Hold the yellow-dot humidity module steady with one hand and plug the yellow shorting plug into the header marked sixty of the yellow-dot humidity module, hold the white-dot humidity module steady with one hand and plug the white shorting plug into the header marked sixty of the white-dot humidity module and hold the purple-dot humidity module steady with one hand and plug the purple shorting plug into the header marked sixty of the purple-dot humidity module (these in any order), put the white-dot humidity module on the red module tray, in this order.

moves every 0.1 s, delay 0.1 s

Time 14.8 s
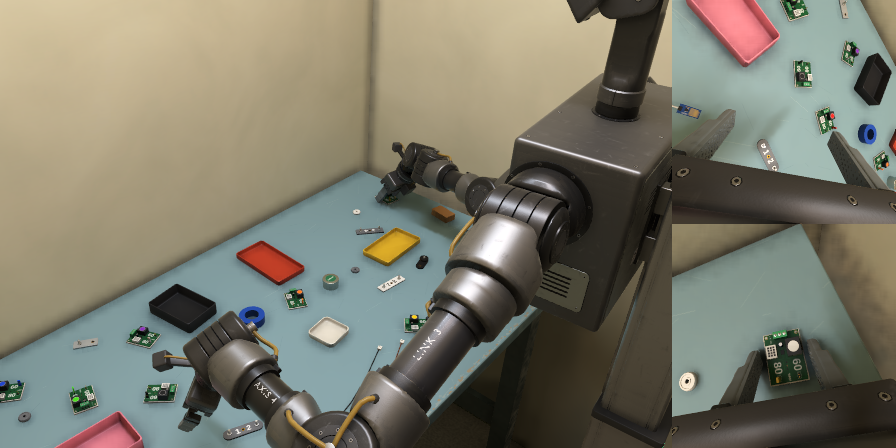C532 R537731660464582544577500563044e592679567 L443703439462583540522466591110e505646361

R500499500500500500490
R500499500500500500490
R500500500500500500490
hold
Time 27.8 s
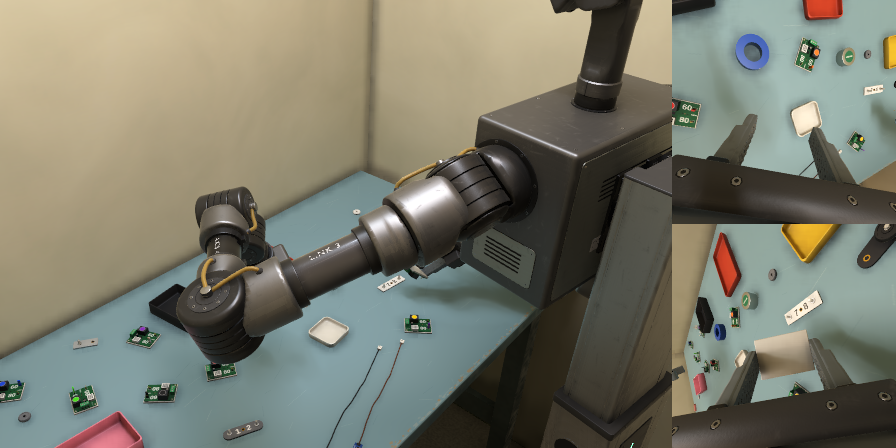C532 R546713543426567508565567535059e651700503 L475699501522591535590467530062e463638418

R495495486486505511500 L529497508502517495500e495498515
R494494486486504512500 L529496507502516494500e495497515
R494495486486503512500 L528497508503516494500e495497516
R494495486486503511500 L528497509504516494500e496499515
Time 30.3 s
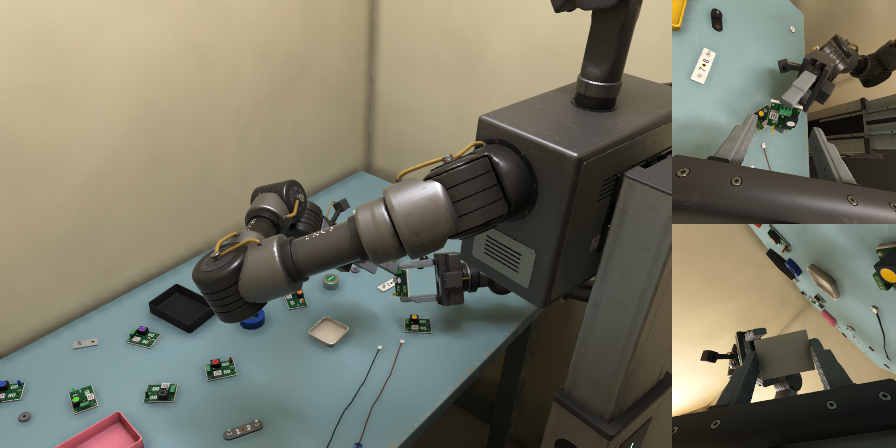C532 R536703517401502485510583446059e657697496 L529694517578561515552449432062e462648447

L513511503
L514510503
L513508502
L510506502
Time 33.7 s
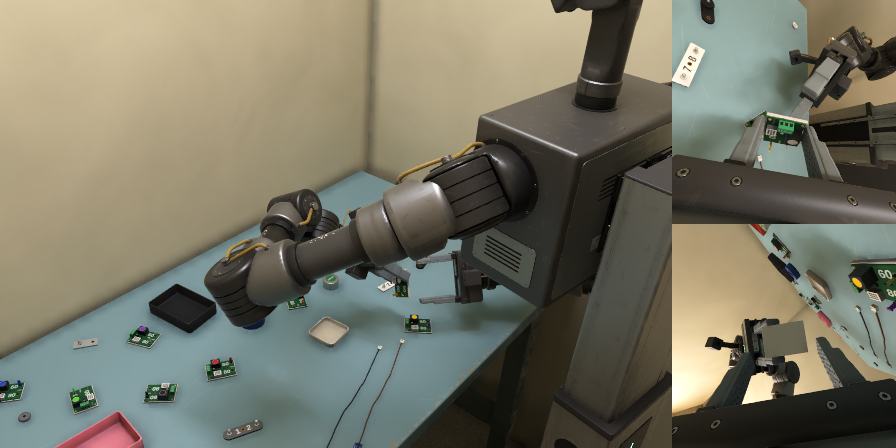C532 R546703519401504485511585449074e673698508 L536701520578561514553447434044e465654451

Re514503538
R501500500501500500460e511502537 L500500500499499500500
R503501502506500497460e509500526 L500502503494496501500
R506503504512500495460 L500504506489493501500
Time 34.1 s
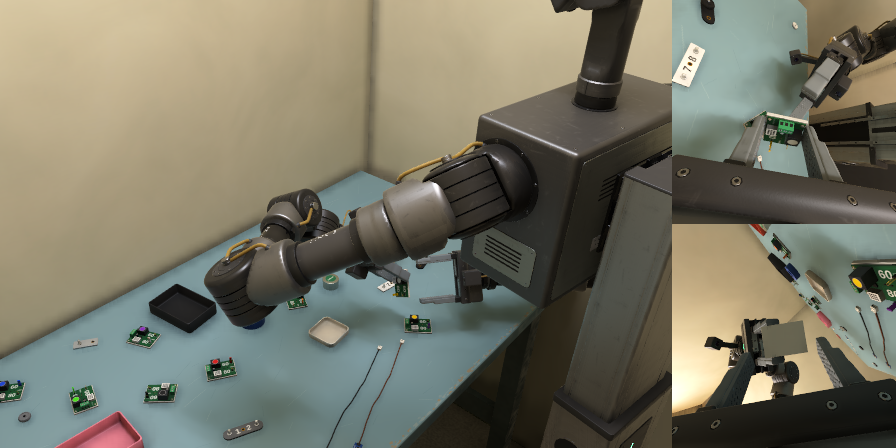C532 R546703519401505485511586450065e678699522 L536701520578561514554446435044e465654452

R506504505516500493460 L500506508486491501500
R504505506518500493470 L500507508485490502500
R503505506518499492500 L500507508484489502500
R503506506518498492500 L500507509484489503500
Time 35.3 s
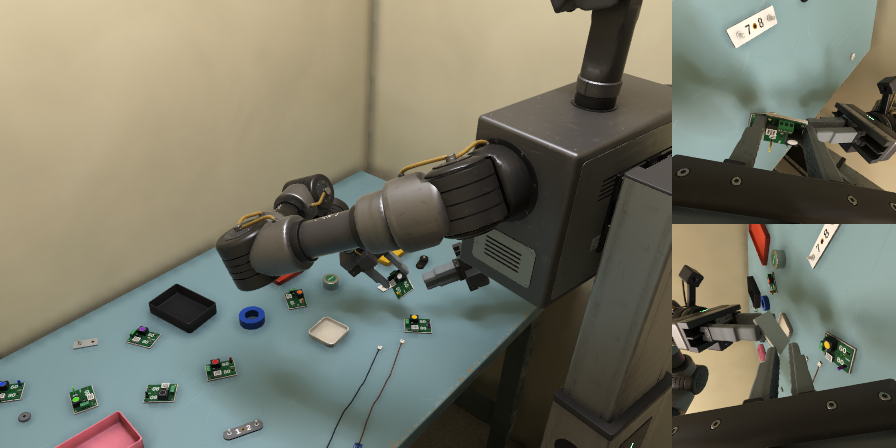C532 R551709527410543493541588523013e676700527 L536709530568573504573432509044e467651472

R503505505517493491500 L499507508486487504500e502491518
R503505506517493491500 L499507509486487504500e504495517
R503505506516493491500 L501508508486487504500e505498515
R504505506515493491500 L502507509486487504500e505494519
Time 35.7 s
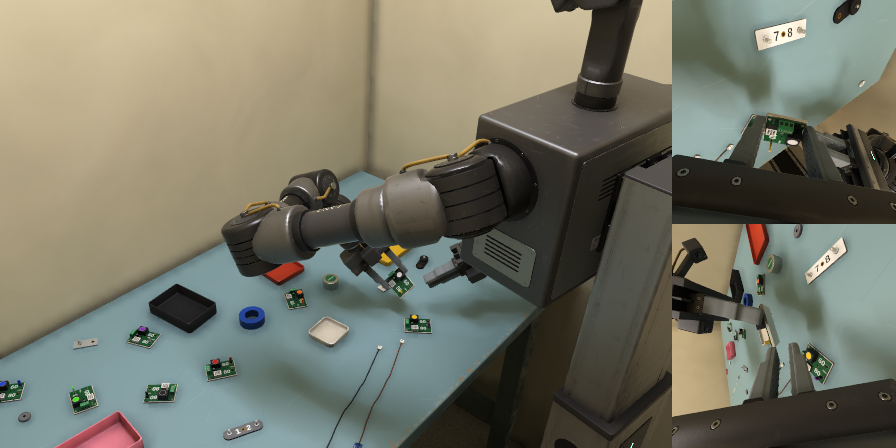C532 R552711529417555497548574547013e672700528 L536712534564577500571440537044e469648479

R505504507515492490500 L504506509486487504500e506494519
R505504508515491490500 L507506509487487505500e508498518
R505504508515491490500 L509506509487486505500e509499518
R506504507514491490500 L510506508487486505500e508495519
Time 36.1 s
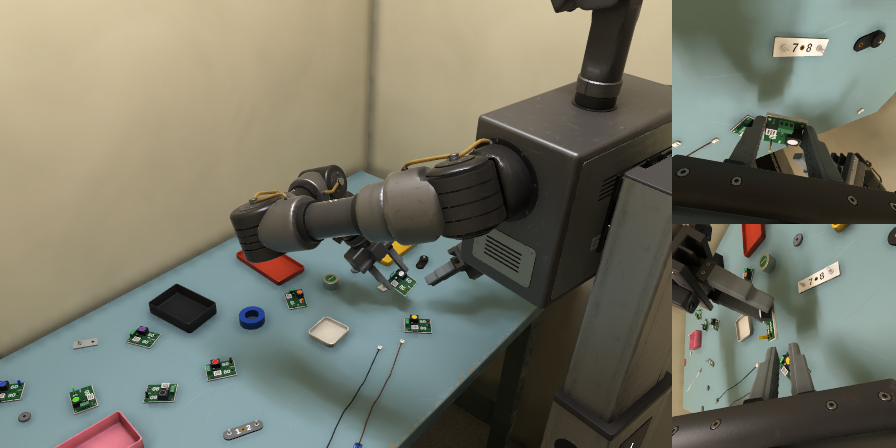C532 R554713532425566501549555568013e668701530 L538715538559580497565454561044e471647487

R506503506512492491500 L508504506489488504500e507494517
R504502505509493493500e494501514 L506503505492491503500
R502501504508494494500e493498548 L506503505493492503500
R504503507509493493500e490494567 L507505506491491504500
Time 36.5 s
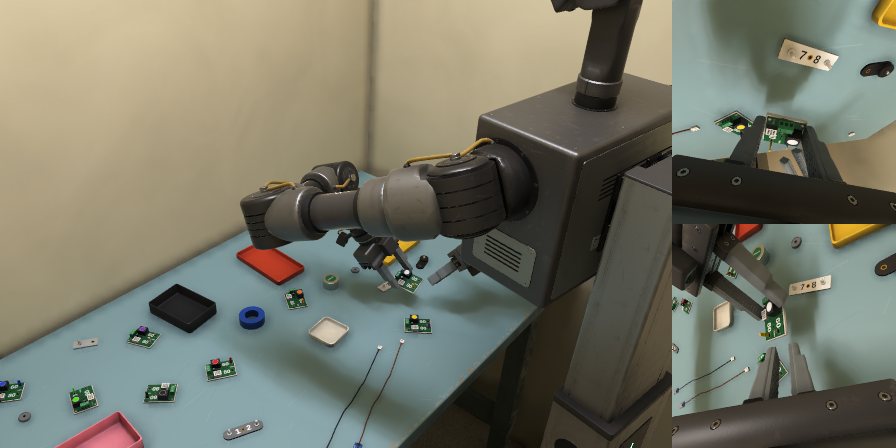C532 R556714535432574504546538580013e665701538 L541717540556582494556467576044e474646493

R507505508511491491500e489494548 L508506509489488505500e510496518
R508505508512490489500e489498515 L510506509488486505500e511493520
R507504505512489489500e488501500 L511505508488485505500
R505504505511489489500e488501499 L510506506489486505500
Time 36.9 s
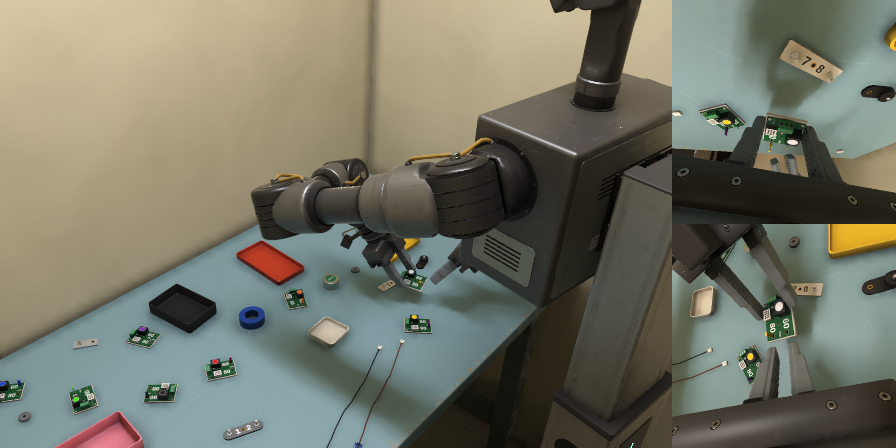C532 R559716538442581509539518590013e660700550 L544719544552585490542484589044e479645501

R504505506510490490500e489501500 L509508507490487505500
R501507507507492492500e491501500 L507512507492490504500e511498514
R497509507505495495500e493501500 L504517504495494503500e509498511
R495510504e495501499 L501519502498497502500
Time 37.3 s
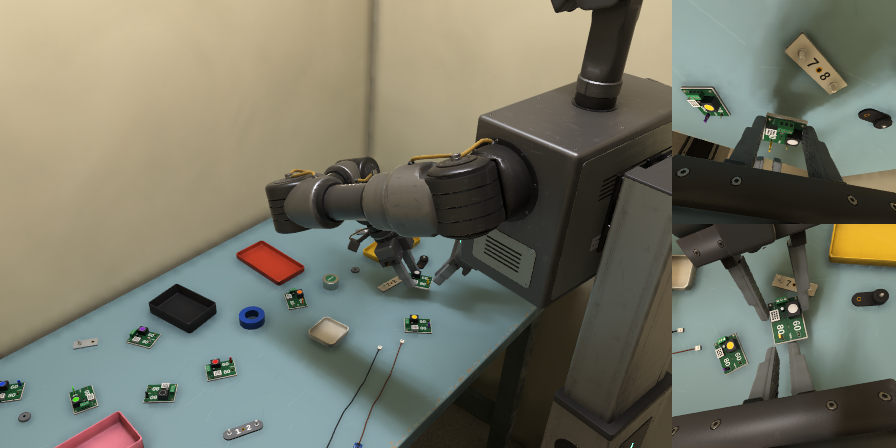C532 R560718541451586512527502596013e657700550 L548724547549586487527499596044e484645506

R494510502501499499500e497501499 L501518500
R494509501e497501498 L500514499
R494508501e497500499 L500510500
R495507502e498500499 L500506500
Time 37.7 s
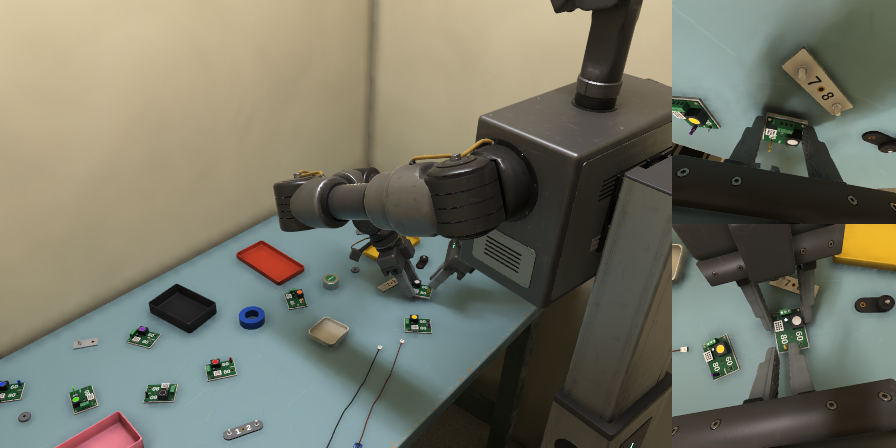C532 R557722542452587513526500597013e655701549 L548730546548587487526500597044e486648507

R496506502e499500499 L500504500
R497504501e499500499 L500503500
R498503500e499500500
hold
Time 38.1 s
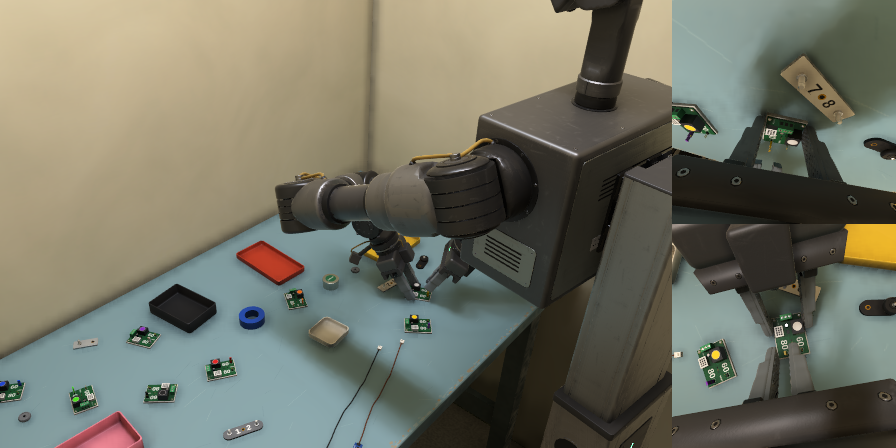C532 R556724542452587513526500597013e655701549 L548732547548587487526500597044e486648507

hold
hold
hold
R500501500
R500503500
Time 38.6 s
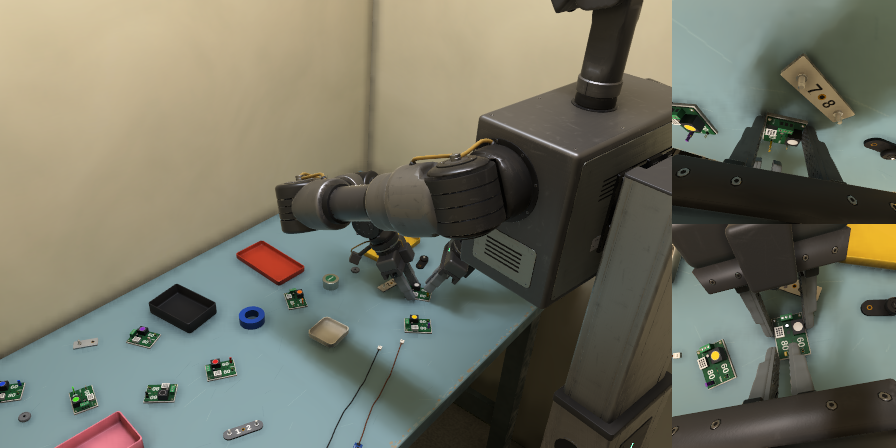C532 R555725542452587513526500597013e655701549 L548732547548587487526500597044e486648507

R500506500
R500508500
R500507500500501500500
R500506501
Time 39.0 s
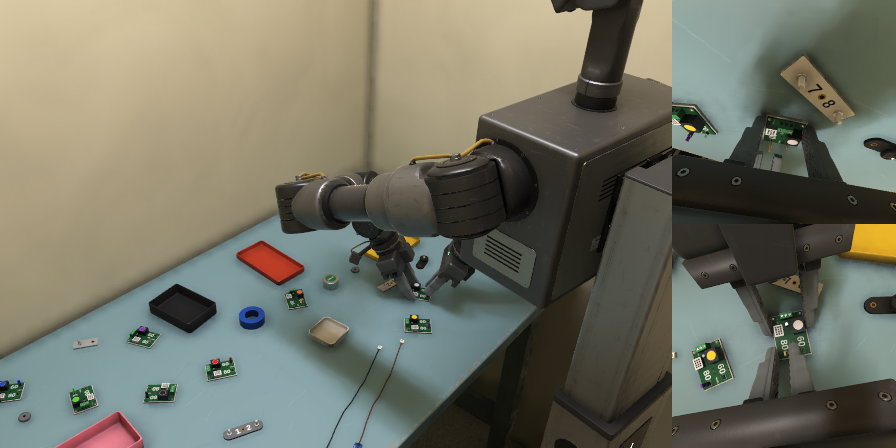C532 R556727542452587513526500596013e655700551 L548732547548587487526500597044e486648507

hold
hold
hold
R500500500500500500487
R500500500
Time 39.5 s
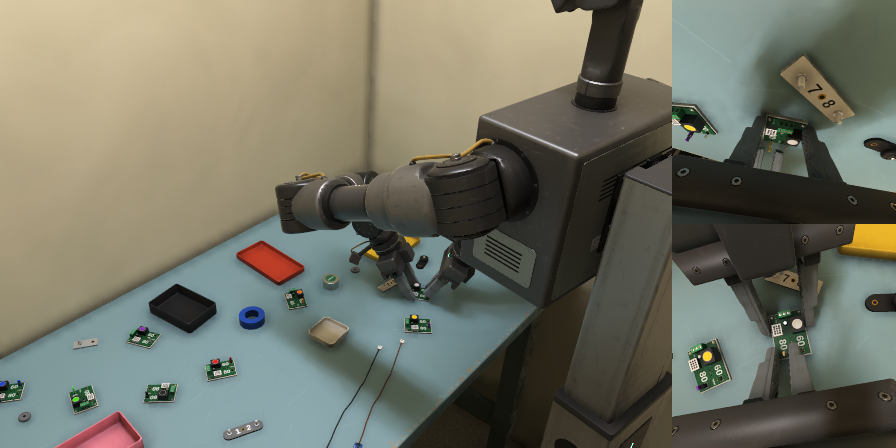C532 R556728542452587513527500596013e655700551 L548732547548587487526500597044e486648507

hold
hold
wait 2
R500499500 L500503500
R500498500 L500504500
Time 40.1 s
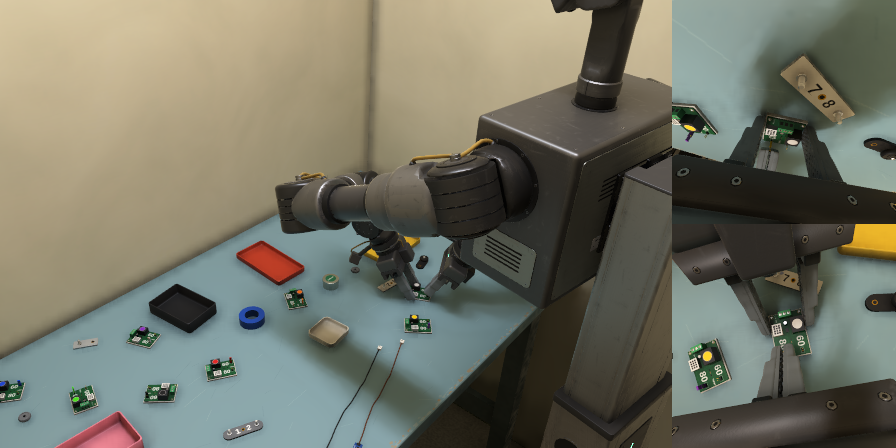C532 R556728542452587513527500596002e655700552 L548732547548587487526500597044e486648507

R500497500
R500497500
R500496500
R500495500
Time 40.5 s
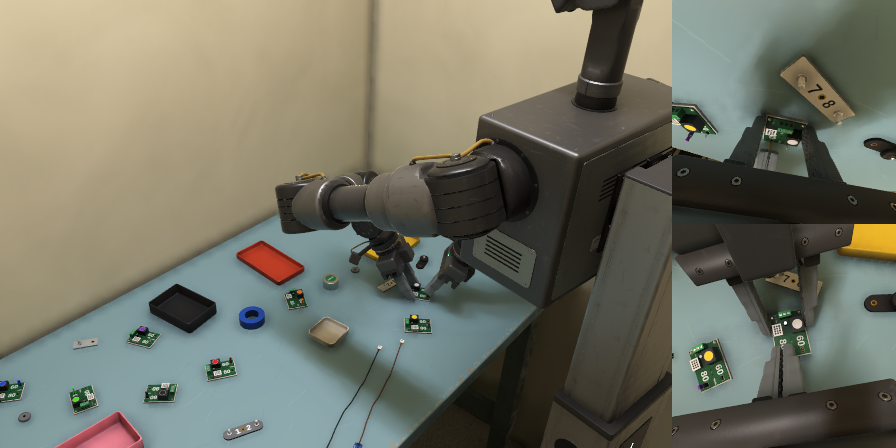C532 R556727542452587513527500596002e655700552 L548732547549586487526500597044e486648507

R500495500
R499496500
R499497501
hold
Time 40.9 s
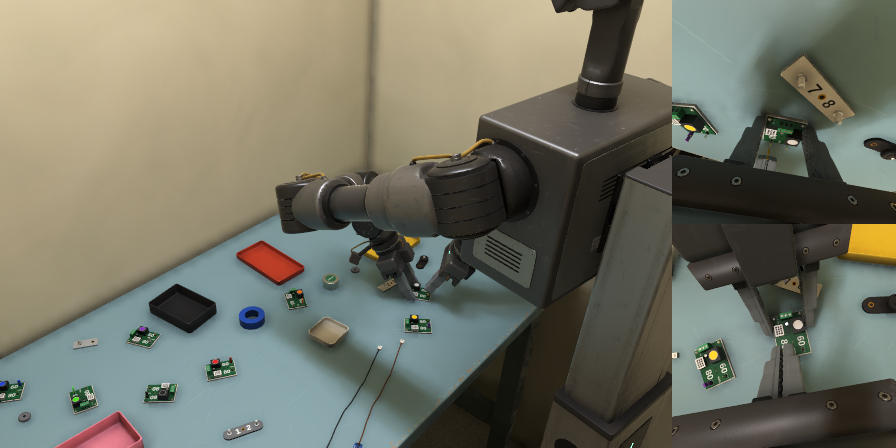C532 R556725542452587513527500596002e655700551 L548732547548587487526500597044e486648507

hold
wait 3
R500501501
hold
hold
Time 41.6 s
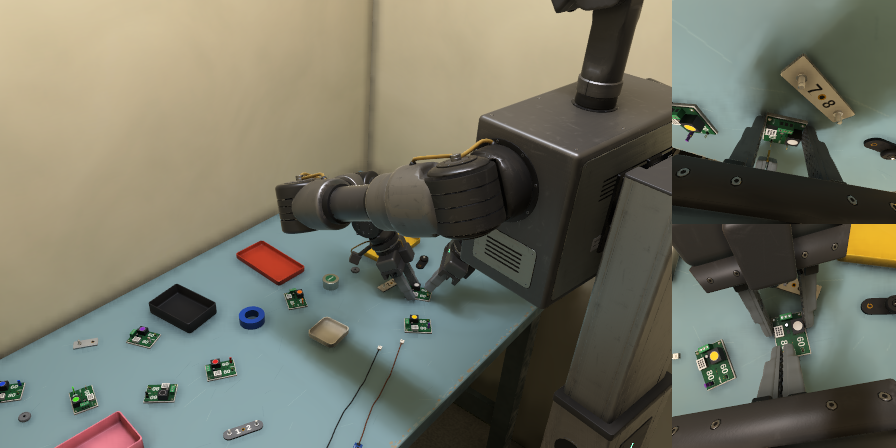C532 R556725542452587513527500596002e655700551 L548732547548586487526500597044e486648507

hold
R499498501 L500503500
R499496501 L500502500500500500518
R500494500 L500501500
R500493500 L500500500
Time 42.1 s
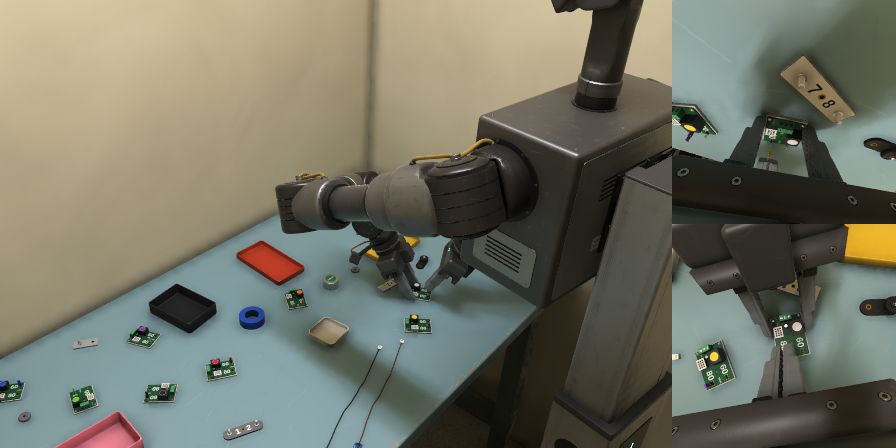C532 R555724542452587513527500596002e654701550 L548732547549586487526500597044e486648507

R500492500e499501493 L499499499
R501492499e499502492 L499496499
R503492498e500500498 L498488500
R506492498e502500502 L497481500
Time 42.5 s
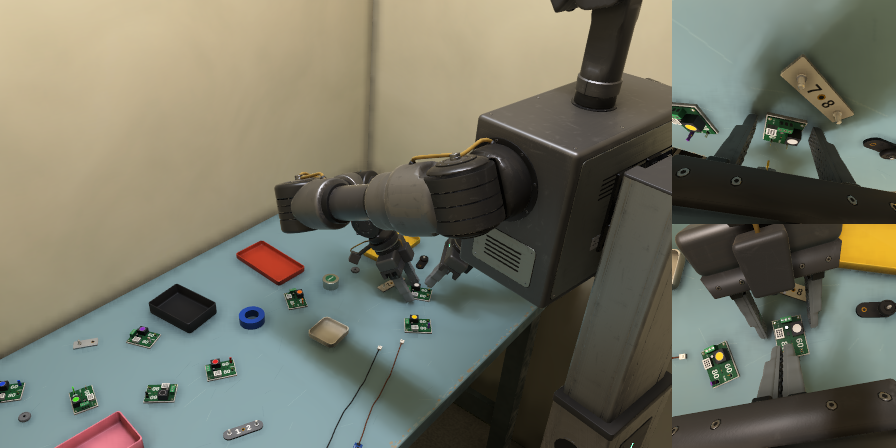C532 R556721542452586513527500596002e654701548 L548731547548586487526500597062e486647507

R506492495500498500500e502499502 L496478496503498501500
R505492489500497500500e501500501 L495479488505496502500
R503493482500495500500e498500499 L494483478508493503500
R500494478500494500500 L494488471510492504500
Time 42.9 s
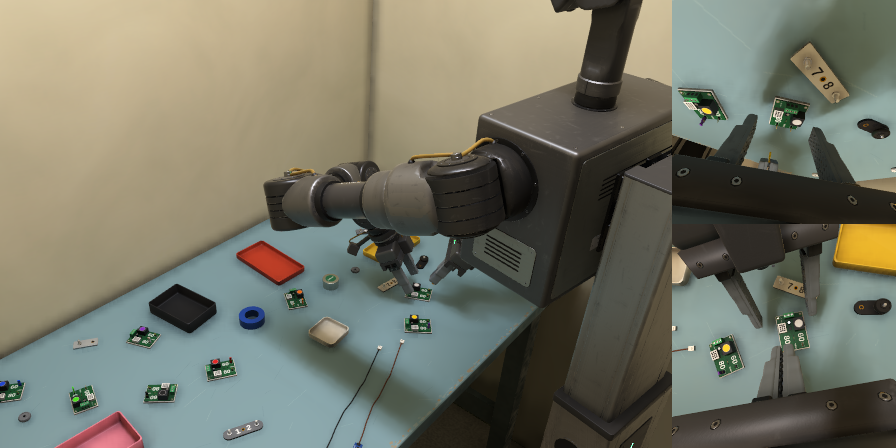C532 R558718539451586512524500597002e654701549 L546722544547588493522496597062e477644499

R498495474500492500500 L494492465508491502500
R497494472500492500500 L494492462503491500500
R497496471500491500500 L494494460495492497500
R495499472500491500500 L495498461490494495500
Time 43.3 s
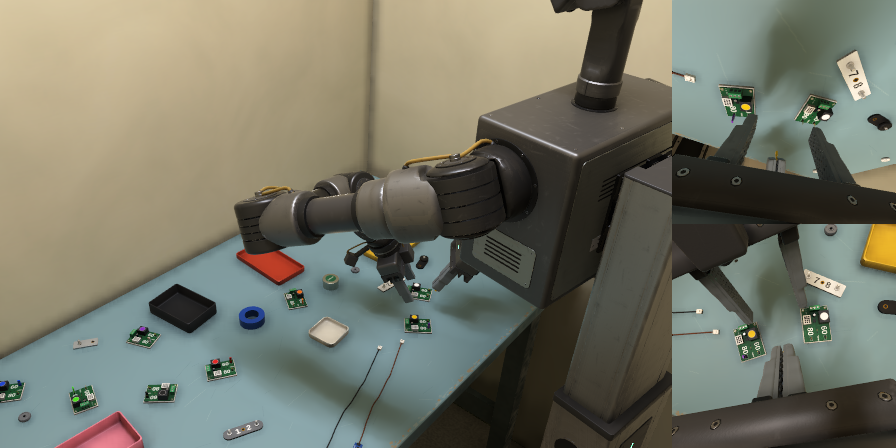C532 R558715528450586507513500599002e651701547 L544718529544589507510488599062e468646482

R494508478499493499500 L498507470490496495500
R492516487499496500500 L502515480493498496500
R494518494500498500500 L505518490496500498500
R496515499 L504515497
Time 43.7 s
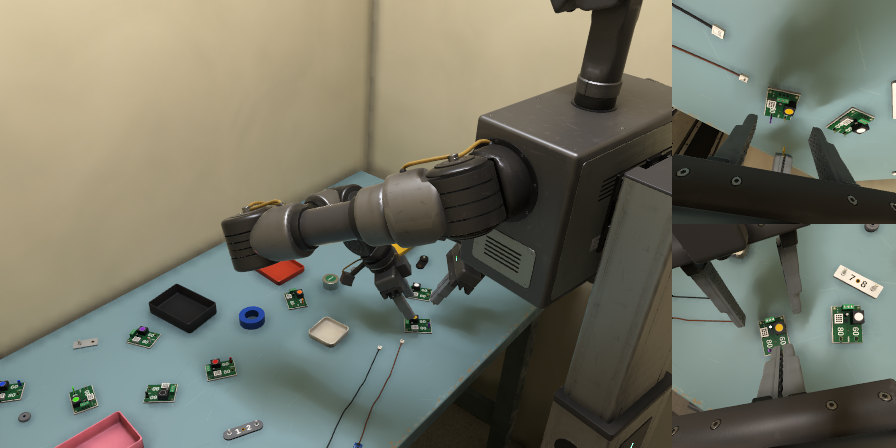C532 R555719520450587502505500600002e649701546 L543721517550587499504499600062e468649476

R498508500 L503509501
hold
hold
R500500500
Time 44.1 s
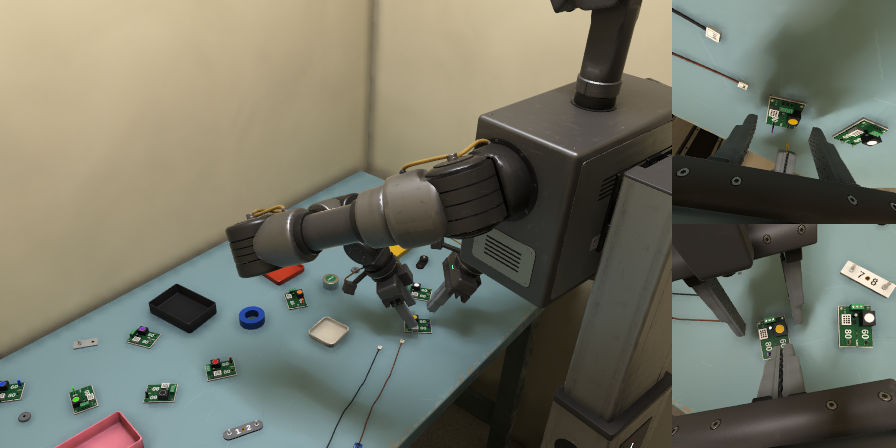C532 R554722520450587502504500600002e649701547 L544725517550587498505500600062e469651476

hold
R498503500 L500504500
R497506499 L500508499
R497507499 L501512499500499500500
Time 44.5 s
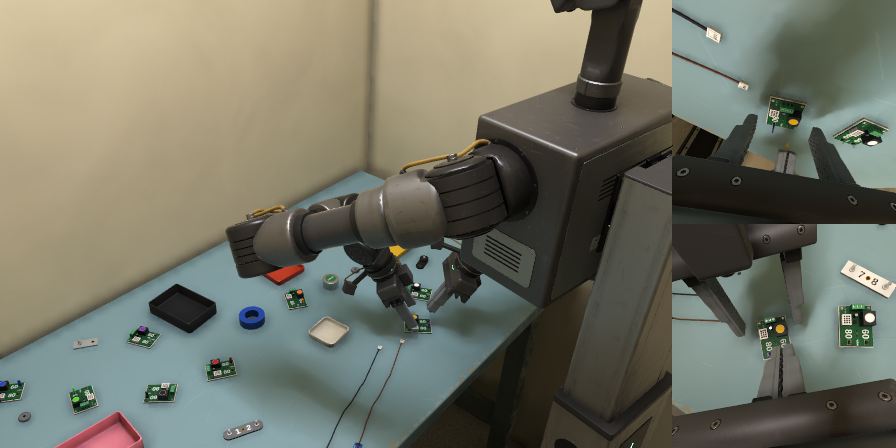C532 R554723520450587502504500600002e648701547 L544726517550587498505500600062e469652476

R498507500 L501513500
R499505500 L500512500
R500504500 L500509500
L500505500
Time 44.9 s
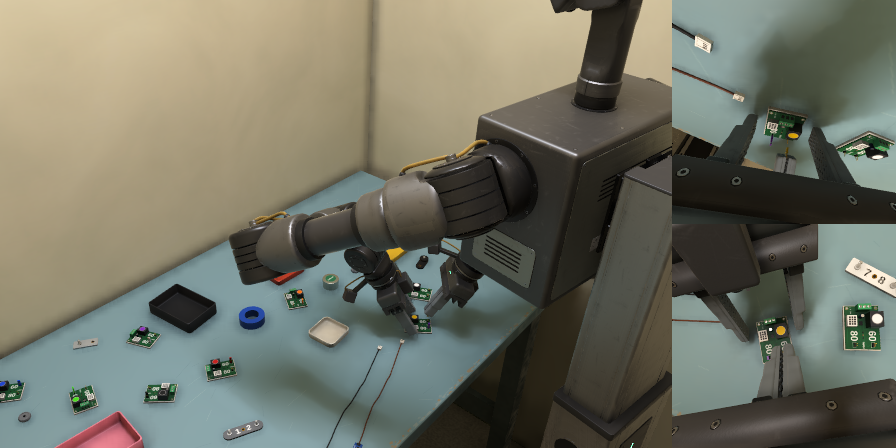C532 R553725520450587502504500600002e648701549 L545731517550587498504500600062e470654475

L500502500500500500500
hold
L500500500500500500460
L500500501500500500460
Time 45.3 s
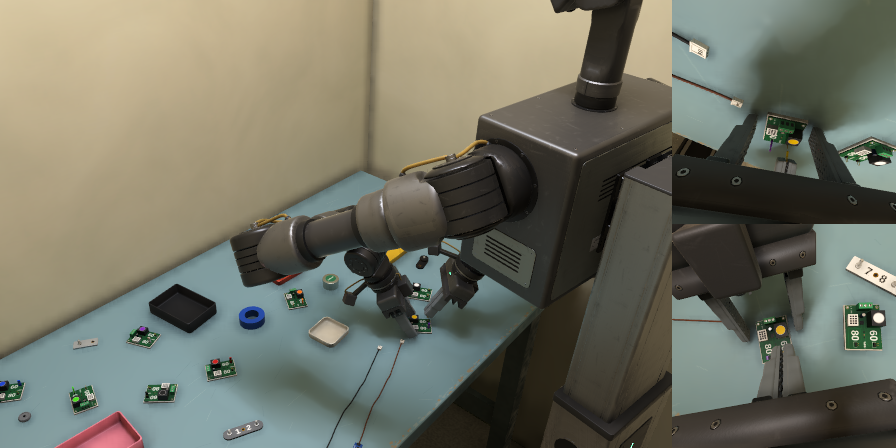C532 R553726520450587502504500600002e648701549 L545732517550587498504500600062e470655475

L500500501500500500460
L500499500500500500460
L500499500500500500490
L500500500500500500490
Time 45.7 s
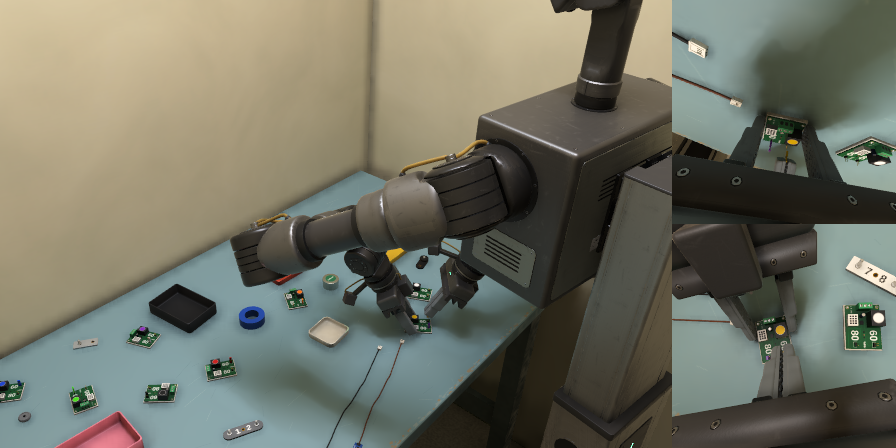C532 R553726520450587502504500600002e648701549 L545731517550587498504500600044e470655475

L500500500500500500490
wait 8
R501500500
R501501500
hold
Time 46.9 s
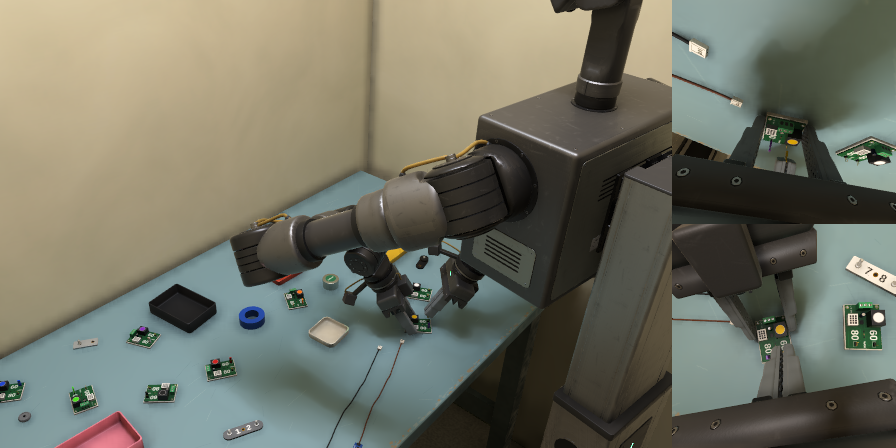C532 R553726520450587502504500600002e649701549 L545731517550587498504500600043e470655475

R500502499
R500503499
R500503500
R501503500
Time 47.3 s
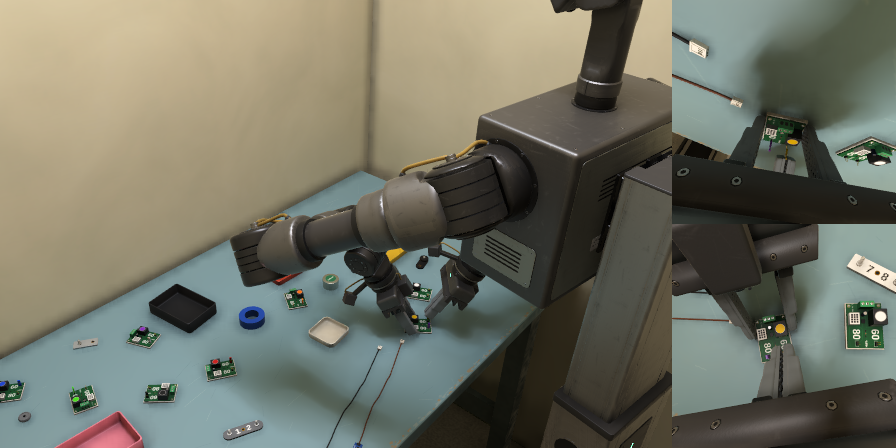C532 R553727520450587502504500600002e648701550 L545731517550587498504500600043e470655475

R501504500
R500504500
R500505500
R500505500
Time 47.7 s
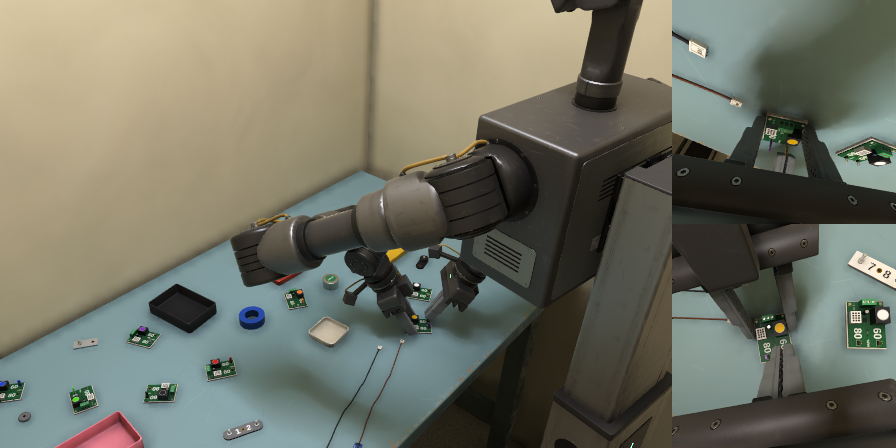C532 R553728520450586502504500600002e649700551 L545732517550587498504500600043e471655475

R500505500
hold
R500504500
R500500500 L500500500
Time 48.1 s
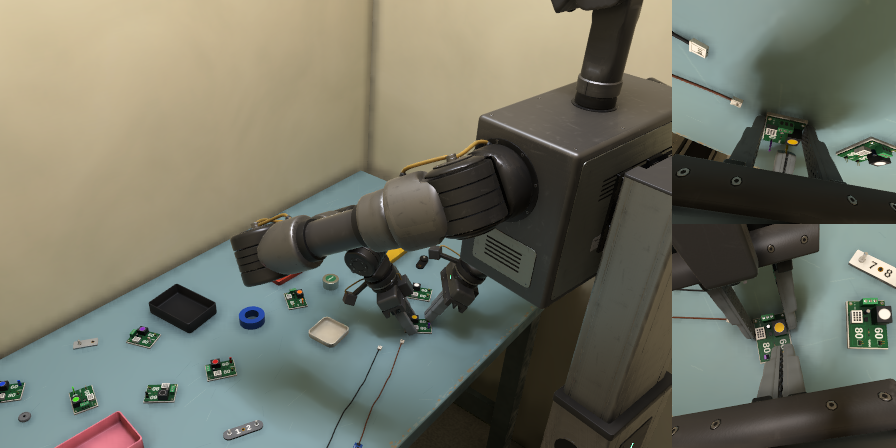C532 R553728520450586502504500600002e648700552 L545732517550587498504500600043e471655475

hold
hold
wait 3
R500500500500500500511
hold
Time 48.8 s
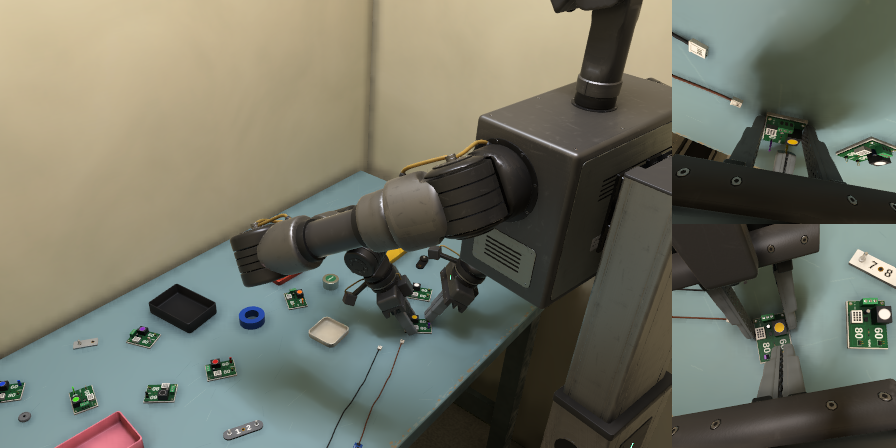C532 R553728520450587502504500600002e649700551 L545732517550587498504500600043e470655475

hold
hold
R500498500 L500501500
R500494500 L500502500
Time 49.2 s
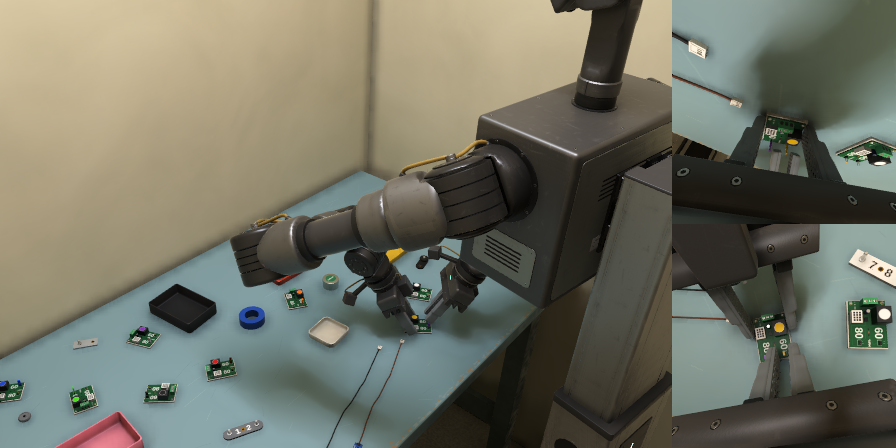C532 R553728520450587502504500600013e649700551 L545732517550587498504500600043e470655475

R500492497 L500503500
R499494491
R498498488499500500500
R498501488
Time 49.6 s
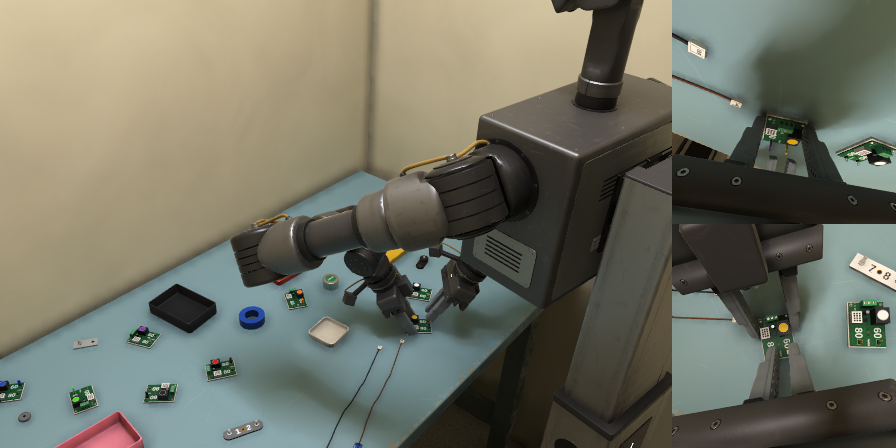C532 R553726517450586502504500600013e646700552 L545732517550587498504500600043e470655475

R500504491
R500507496
R500508499
hold
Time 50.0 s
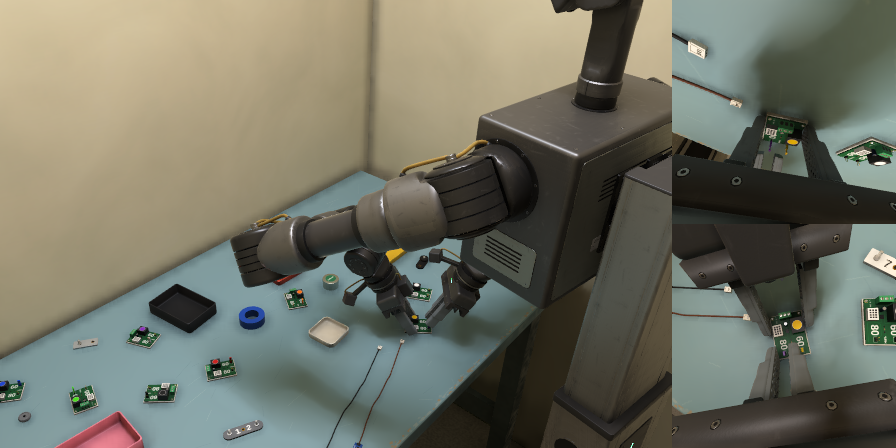C532 R553728515450587502504500600013e643699555 L545732517550587498504500600043e470655475

hold
hold
R500500500500500500487
hold
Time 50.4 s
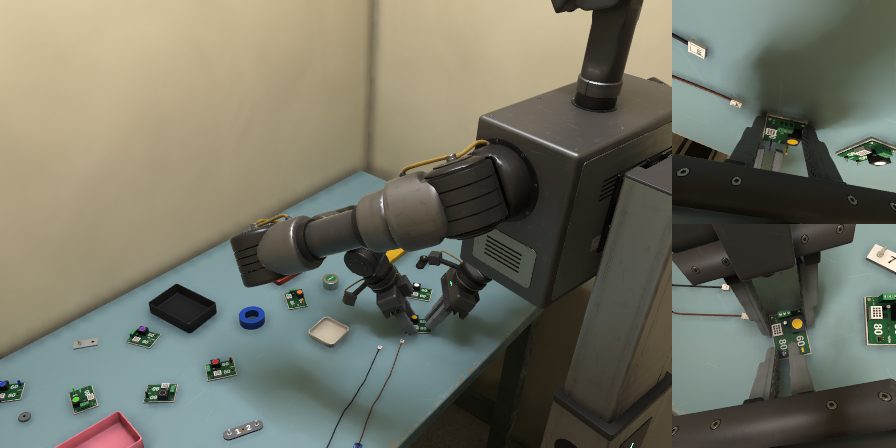C532 R553728514450587502504501600013e644699555 L545732517550587498504500600043e470655475

hold
hold
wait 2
R500499500
L500504500
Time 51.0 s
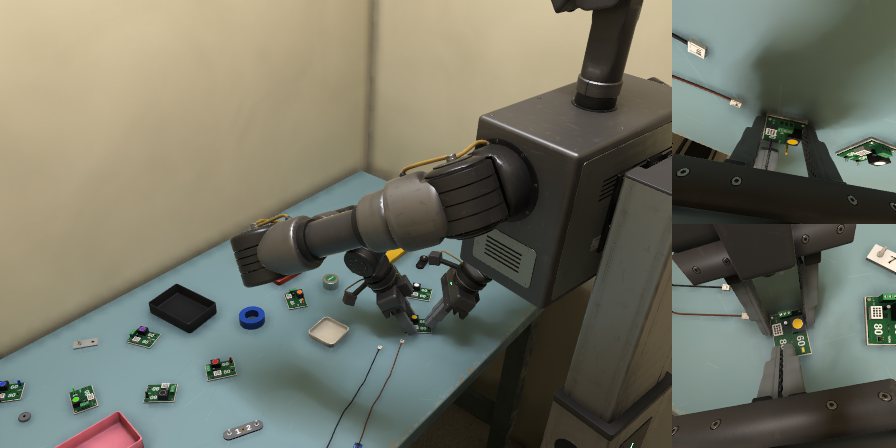C532 R553728514450587502504500600002e644699555 L545732517550586498504500600043e470655475

R500497500
R500496500
R500495500
R500495500
R500495500
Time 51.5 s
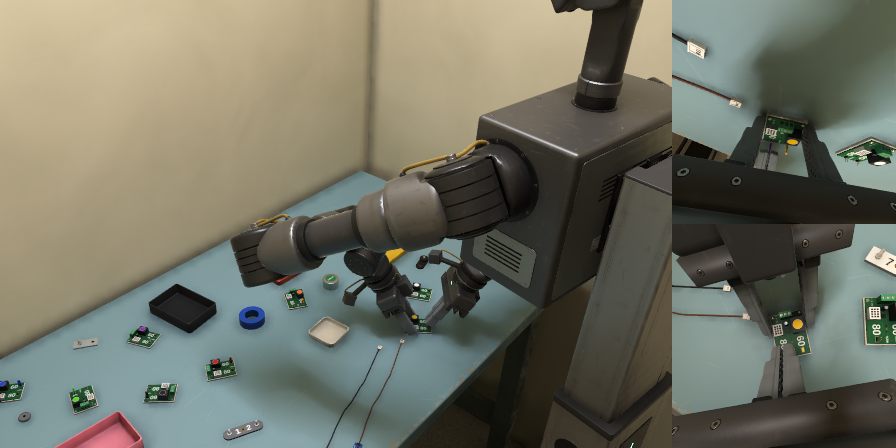C532 R553727514450587502504500600002e644699554 L545732517550586498504500600043e470655475

R499496500
R499497500
hold
hold
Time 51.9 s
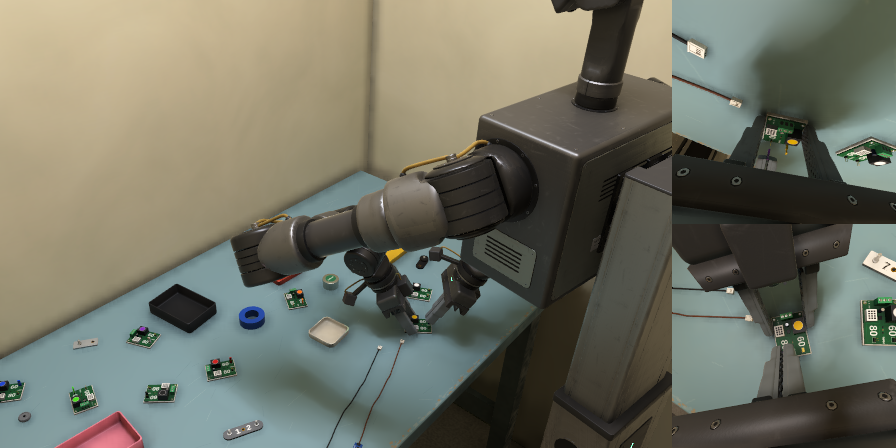C532 R553725514450587502504500600002e644700553 L545732517550586498504500600043e471655475

R500500501
hold
R500499500 L500503500
R500497500 L500502500500500501518
